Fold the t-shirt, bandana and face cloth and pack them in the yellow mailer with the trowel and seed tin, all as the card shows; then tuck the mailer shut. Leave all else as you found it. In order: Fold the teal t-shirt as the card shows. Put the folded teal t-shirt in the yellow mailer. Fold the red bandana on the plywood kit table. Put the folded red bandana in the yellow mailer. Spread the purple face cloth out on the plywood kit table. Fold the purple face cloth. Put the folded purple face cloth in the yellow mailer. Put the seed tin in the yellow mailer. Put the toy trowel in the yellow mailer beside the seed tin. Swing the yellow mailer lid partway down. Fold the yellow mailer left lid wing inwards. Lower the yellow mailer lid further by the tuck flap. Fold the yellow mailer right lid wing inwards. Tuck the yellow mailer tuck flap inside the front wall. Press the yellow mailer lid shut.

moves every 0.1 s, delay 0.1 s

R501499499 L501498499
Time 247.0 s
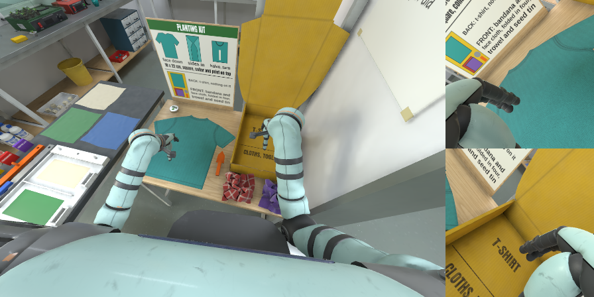C557 R540617344500600500512500599081t513490603i518589604m503590605e553616263 L446639345500600500488500401081t513510603i518411604m503410605e417618257 E507555

B500503499
B502512497
R499498499 L499499499 B504524494
B505535490
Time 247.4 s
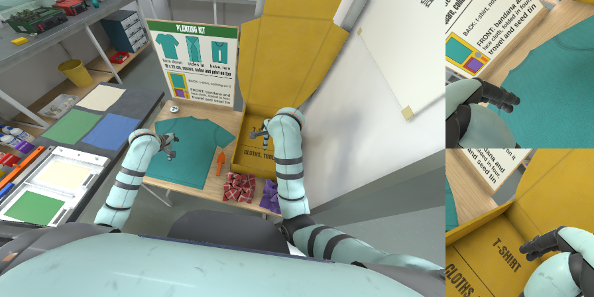C557 R540617344499600500512500599081t513490603i518589604m503590605e551616264 L445638345499600500488500401081t513510603i518411604m503410605e415618257 E507555

B506545488
B508553486
B509559484
B509561484
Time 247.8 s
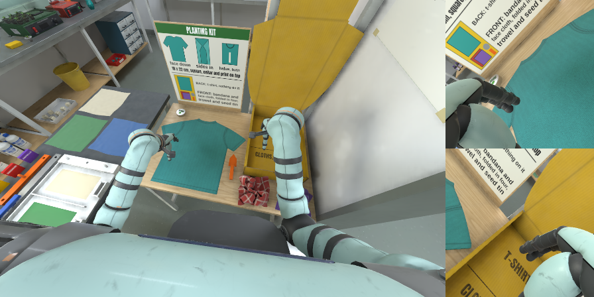C557 R540617344500600500512500599081t513490603i518589604m503590605e551616264 L445639345500600500488500401081t513510603i518411604m503410605e416618257 E507555

B509562484
B509560484
B509557484
B507551486
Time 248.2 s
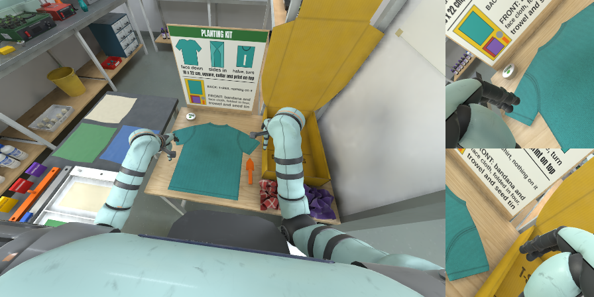C557 R541617344500600500512500599081t513490603i518589604m503590605e556616263 L446639345500600500488500401081t513510603i518411604m503410605e420618256 E507555

B506543489
B505533492
B503521494
B501509497
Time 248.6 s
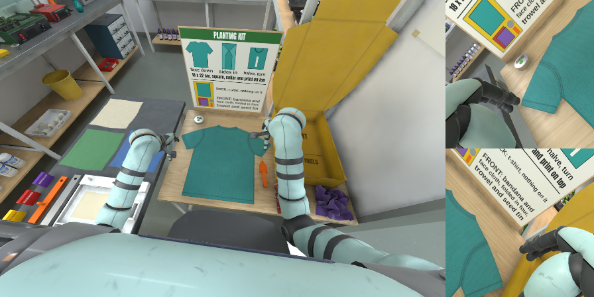C557 R542617344501600500512500599081t513490603i518589604m503590605e556616263 L447639344501600500488500401081t513510603i518411604m503410605e420618256 E507555

hold
hold
hold
hold
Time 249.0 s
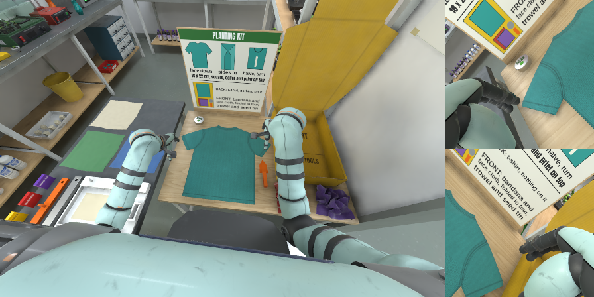C557 R541617344500600500512500599081t513490603i518589604m503590605e552616264 L446638345500600500488500401081t513510603i518411604m503410605e416619257 E507555

hold
hold
hold
hold
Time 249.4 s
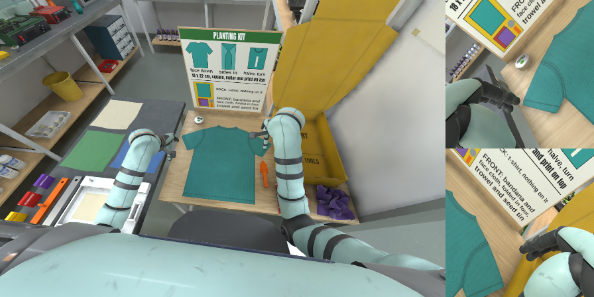C557 R541617344500600500512500599081t513490603i518589604m503590605e553616263 L446639345500600500488500401081t513510603i518411604m503410605e417618257 E507555

R496499496500499500500t500501501i500499501m500498500e504500500 L502498503500499500500t500499500i500501500m500502500
R488499494500497500500t500507501i500493501m500493500e509501500 L501498507500498500500t500493501i500507501m500507500
R483499492500496500500t500511501i500488501m500488500e510501500 L501499510500497500500t500489501i500512501m500512500
R480500491500496500500t500514501i500490500m500488500e509501500 L501500512500496500500t500485501i500514501m500512500
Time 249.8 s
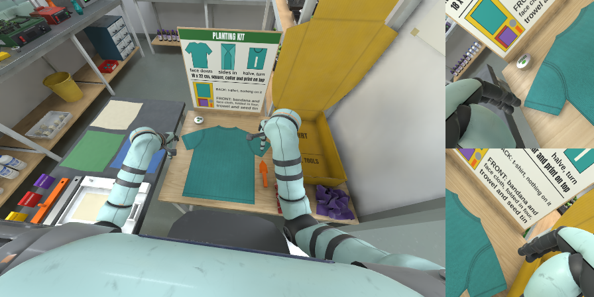C557 R537617343500600500509500600078t513494604i518583606m503585605e554616264 L446639347500600499490499400078t513506604i518416605m503415605e417618259 E507555

R477502490500495501500t500512500i500494499m500488500e511500502 L501500513501495500500t500487500i500512500m500512500
R475503489500494501500t500512500i500493499m500488500e514499504 L502500515501494500500t500488500i500511500m500512500
R473504487500494500500t500512500i500490500m500488500e515498505 L502500516500494501500t500489500i500510500m500512500
R471506486500493501500t500505500i500489500m500495500e515496507 L502501517500494501500t500494500i500502500m500501500
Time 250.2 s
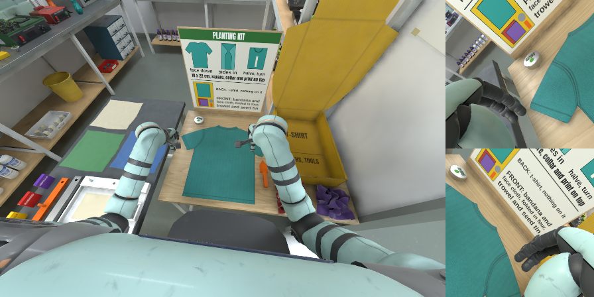C557 R527618339500600500502500600053t513507605i518574606m503571605e559616264 L446639353501600500497500400050t513492605i518430606m503429605e421618264 E507555

R469509486500493501500t500504500i500496500m500495500e514495509 L501503518501494500500t501484498i500509499m500504499
R467511486500492501500t500499500m500499500e513493513 L501504518501493500500t500498500i500503500m500504500
R465513485499492501500t500508499i500495499m500496499e514490517 L501505518500492500500t500493499i500508499m500505500
R465515484499491501500t500501500i500497500m500499500e513486522 L502506518500492500500t499505500i500499500m500502500
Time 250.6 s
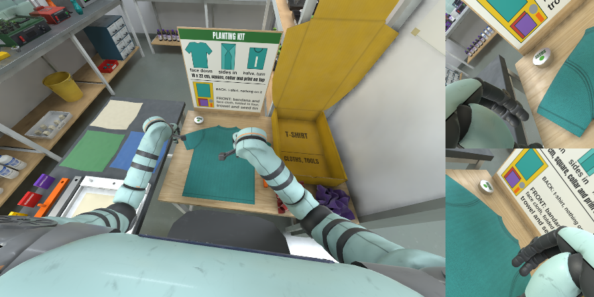C557 R511623332500600500490500599039t513514605i518565606m503564605e566614268 L447642362500600499509499400030t513480604i518439605m504436605e424617271 E507555

R465517484500491501500t500508499i500494499m500496499e507488519 L501506518501493500500
R465519484500491501500t500499500i500501500m500500501e495494511 L501507517501492500500
R465519484500491501500i500501500m500501500e488498505 L501508516500492501500
R465520485500491501500e486499503 L501508515501492501500
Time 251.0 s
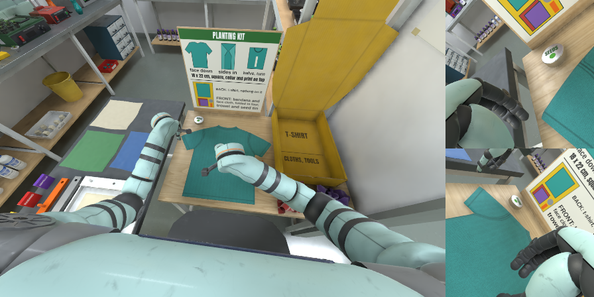C557 R495632325501600500477500597031t513518604i518561605m504562605e567610275 L447646371500600499521499402034t512484604i518438605m504437605e429616277 E507555

R466521485500491501500e485499503 L501509514501492500500
R467520485500492501500e484499503 L501510512500493500500
R469520486500493501500 L501510511500494500500
R471521487500493501500 L501512510501495500500
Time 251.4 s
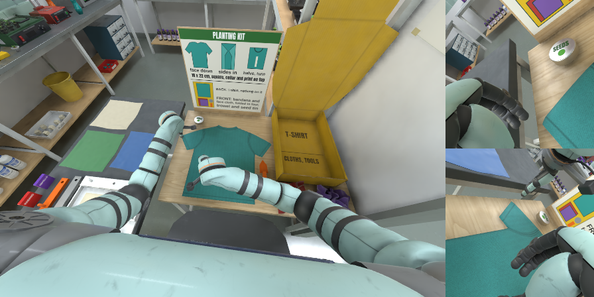C557 R482641320500600500466500594034t513517604i518562605m503563605e561610276 L447650376500600499531499405034t512484604i518438605m504437605e433613283 E507555

R473522488500495501500 L500514509501496500500
R475523488e482495504 L500514508500496500500
R478524489500499500500e484489512 L500515506500496500500
R481524491500498500500e484487514 L501514506501496500500e500493510
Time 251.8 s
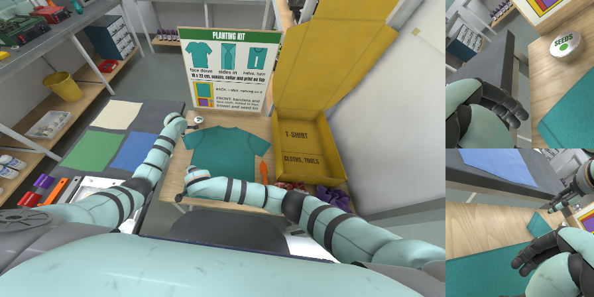C557 R468653314500600500460500591034t513517604i518562605m503563605e552609277 L447658381500600499539499408034t512484604i518438605m504437605e435611288 E507555

R484522492e484488511 L501513505501497500500e496493510
R486519493e484490507 L500511503500497500500e498493509
R488516494e485495501 L500510502
R491513494500499501500 L501506502500498500500
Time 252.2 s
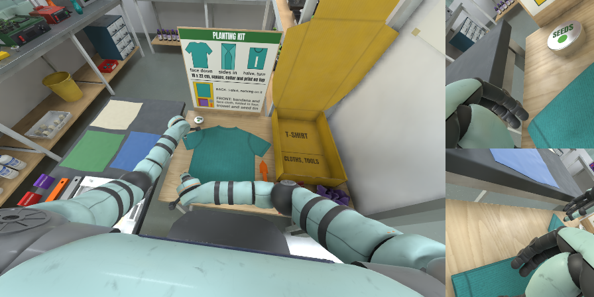C557 R462662311500600500458500591034t513517604i518562605m503563605e545604281 L447664383500600500543500410034t512484604i518438605m504437605e434608291 E507555

R496506496 L501502500
R500500498 L501499499
hold
hold
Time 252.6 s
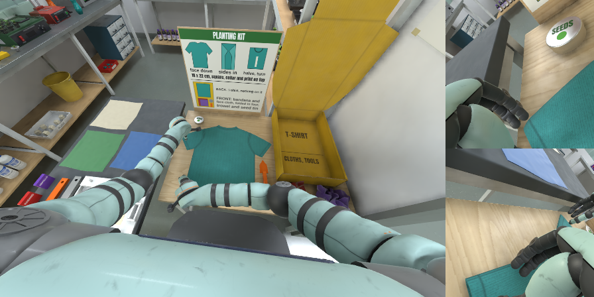C557 R459666310500600500457500591034t513517604i518562605m503563605e542604280 L447666384500600499545499410034t512484604i518438605m504437605e435608293 E507555

hold
hold
L501497498
R501497498
L501497499
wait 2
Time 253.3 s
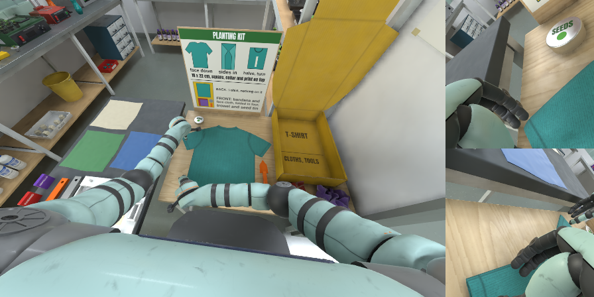C557 R459666310499600500457500591034t513517604i518562605m503563605e542604280 L447666384500600499544499410034t512484604i518438605m504437605e435608293 E507555

hold
R501500499 L501500499
R501502499 L501502499501500501500
R501504499 L500503499
R501505499501500500500 L500505499501500500500
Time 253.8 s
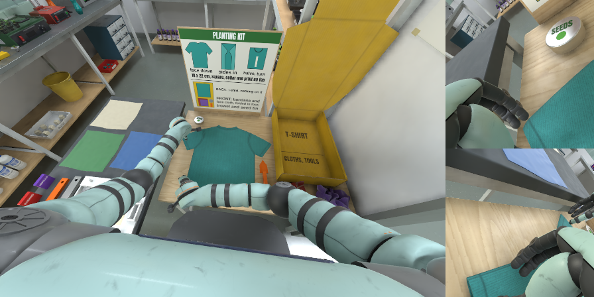C557 R459666310500600500457500591034t513517604i518562605m503563605e542604280 L447666384500600500544500410034t512484604i518438605m504437605e436608293 E507555

R501505499 L501505500
R501505499501500501500 L501505499
R501504499 L501504499501500501500
R501503499 L501502499
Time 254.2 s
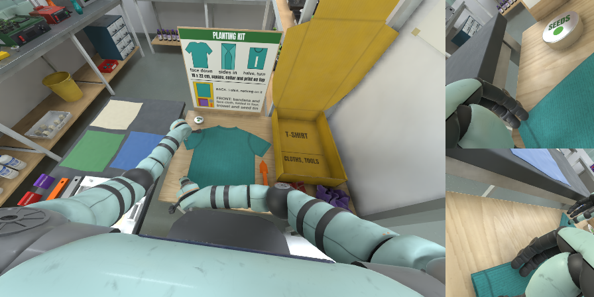C557 R459669310499600501458498591034t513517604i518562605m503563605e541604279 L447670384500600501544501410034t512484604i518438605m504437605e436607293 E507555

R501501499
hold
L500498499
hold
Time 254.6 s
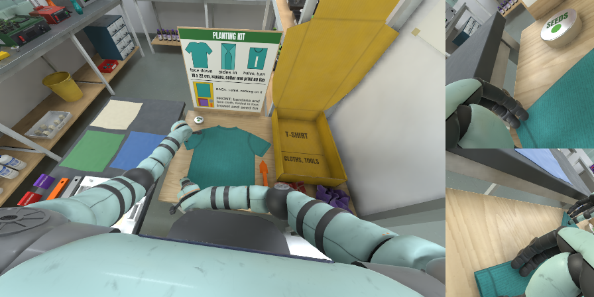C557 R459671310499600501458498591034t513517604i518562605m503563605e541605279 L447671384499600502544502410034t512484604i518438605m504437605e436607294 E507555

hold
R501500499 L501499499
L501500499
R501500499 L501500499
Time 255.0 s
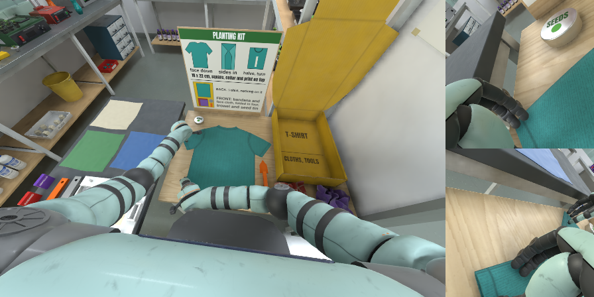C557 R459671310499600501458498591034t513517604i518562605m503563605e541605279 L447671384499600502544502410034t512484604i518438605m504437605e436607294 E507555

R501500499 L501501499
R500500499
L500500499
R501500499 L500500499
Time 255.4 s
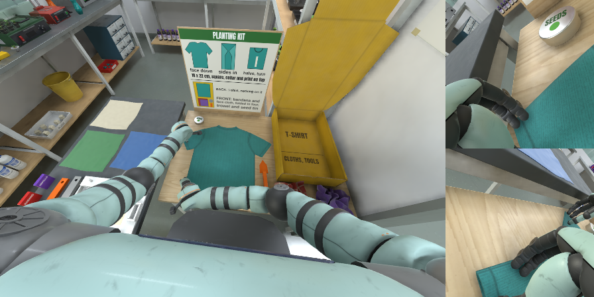C557 R459672310499600501458498591034t513516604i518562605m503563605e540605279 L447672385499600501545502410034t512484604i518438605m504437605e437607294 E507555

L501500499
R501500499
Lt501499501
Rt500499500 L500500499
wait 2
Rt500501500i500498500m500498500 Lt501496500i500502500m500502500
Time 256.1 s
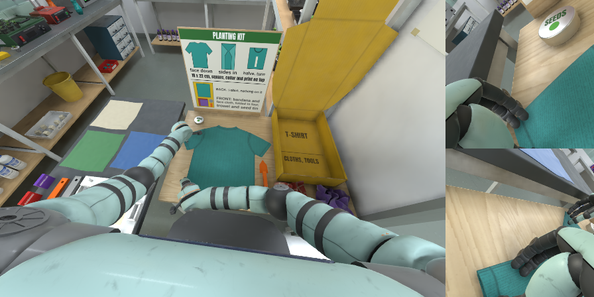C557 R459672310499600501457498590033t513517604i518562605m503563605e540605279 L447672385499600501544502410034t512484605i518438605m504437605e437607295 E507555

Rt500504500i500495500m500496500 Lt501494500i500505500m500504500
R501501500m500496500 Lm500504500
Ri500495500m500495500 Lt500494499i500505500m500504500
Rt500504500i500495500m500495500 Lt500494499i500505500m500504500
Ri500495500m500495500 Li500505500m500504500
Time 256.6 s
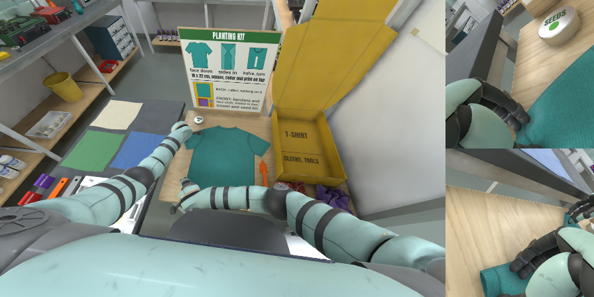C557 R459672310499600501457498590026t513519604i518557605m503558605e540605279 L447672385499600501544502410024t512479605i518443605m504442605e437607295 E507555

Rt500504500i500495500m500495500 Lt500496500i500505500m500504500
Rt500504500i500495500m500495500 Lt500496500i500505500m500504500
Rt500504500i500495500m500495500 L500501499i500505500m500504500
Rt500505500i500495500m500495500 Lt500496500i500505500m500504500
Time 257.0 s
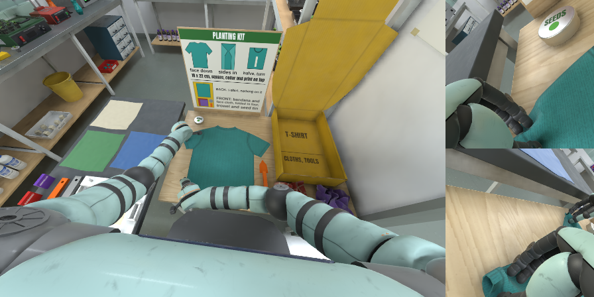C557 R459672310499600501457498590018t512521604i518551605m503553605e540605279 L447672385499600502544502410015t512476604i518449605m504447605e437607295 E507555

Rt500505500i500494500m500495500 Lt500495500i500506500m500504500
Rt500505500i500494500m500495500 Lt500495500i500506500m500504500
Rt500505500i500494500m500495500 Lt501494500i500506499m500504500
R500500500t500506500i500493499m500494500 L500500499t501494499i500507498m500504500
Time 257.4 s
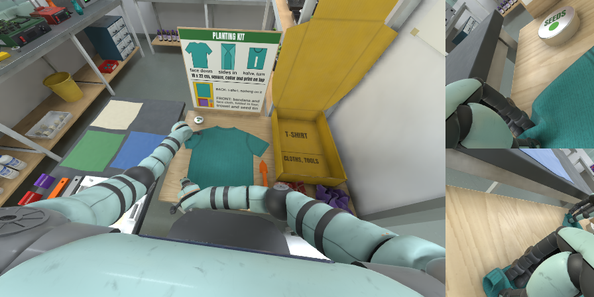C557 R459672311499600501457498590009t512525605i518545606m503548606e540605279 L447672385499600502544502410007t512474605i518455606m504452605e437606295 E507555

Rt500506500i500494498m500494500 Lt501493499m500505500
R501501499t500507500m500494500 Lt500493499m500505500
R501501499t501504499i500499500m500497499 L499501499t500498499i500503499m500505500
Rt502517494i499491496m501494496 Lm500506500
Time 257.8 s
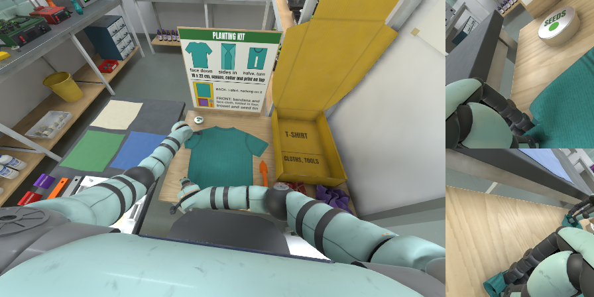C557 R459672310499600501457498590001t512528606i518541605m503542606e540605279 L447672385499600502544502410002t512472605i518459605m504456606e437607295 E507555

Rt504528487i497482491m501490494 Lt501491497i499502499m500502498
R501500500t505534481i496477487m501488493 Lt502477492i498510495m500505496
Lt504466484i497517490m501508494
Lt505463481i498521488m501511494
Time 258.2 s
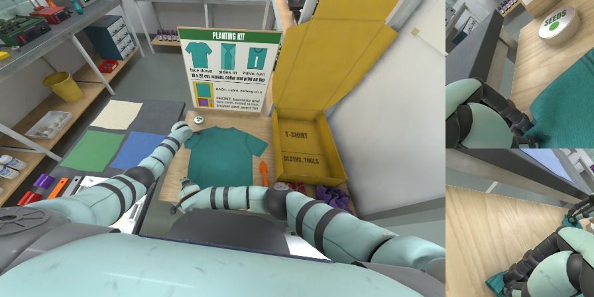C557 R459672310499600501457498590000t512533604i518539605m504540605e540605279 L447672385499600502544502410001t512472605i518459605m503458605e437607295 E507555

Rt506525485 L500501499
R500500499
Lm500511493
Rt506526485 L500502499t505464480
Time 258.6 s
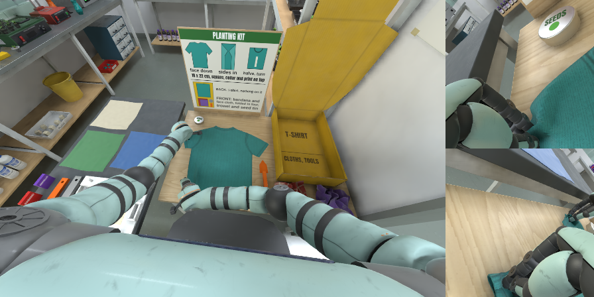C557 R459672310499600502458498591000t511539602i517536603m503538604e540605279 L447672385499600502544502410000t512470605i517458605m504458605e437607295 E507555

hold
R500500499 Li498523487
Ri497482488
R501500500m501490495
hold
L500501499
hold
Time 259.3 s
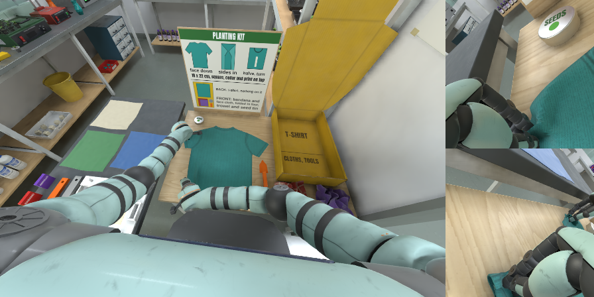C557 R459672311499600502457498590000t511540602i517536603m504538604e540605279 L447672385499600502544502410000t512470605i517458605m504458605e437606295 E507555

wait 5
R501497499501500501500 L500496498501502500500
R501494499501500502500 L501490498501504500500
R501493499501500503500m501490494 L502485498501505500500
R502491498501501504500t506526484 L503481498501506500500
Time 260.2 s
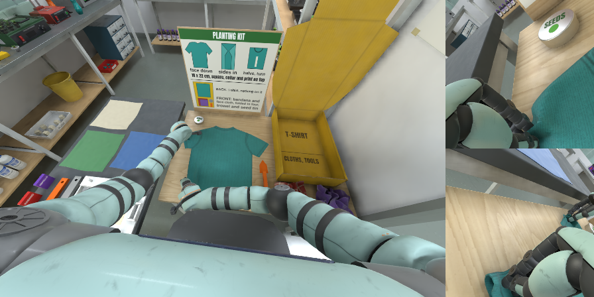C557 R459671310497600502458497591000t511540602i517536603m504538604e541605278 L447670384499600502542502409000t512470605i517458605m504458605e436608293 E507555

R503490498500501505500 L506479497501507501500
R504490499500501505500 L509477498501508501500
R505489499501501506500 L511477498501508500500
R506490499501501506500 L514476497501508500500
